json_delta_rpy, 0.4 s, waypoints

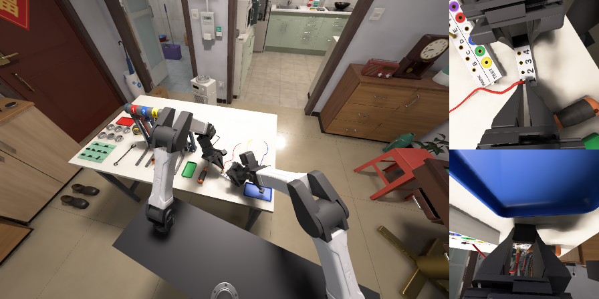R 386 133 14, 11 66 -74, -99 17 0, 30. L 406 211 62, -13 -45 -89, -96 27 0, 5. Camera 23 30 740, 57 25 -78, 40 -92 0

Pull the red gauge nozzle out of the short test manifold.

{"right": {"position": {"x": 0.2, "y": 0.2, "z": 0.1}, "rotation": {"roll": 0.1, "pitch": 0.0, "yaw": 0.0}, "grip": 0.26}, "left": {"position": {"x": 0.1, "y": 0.2, "z": -4.8}, "rotation": {"roll": -0.2, "pitch": 0.3, "yaw": 0.2}, "grip": 0.00}}
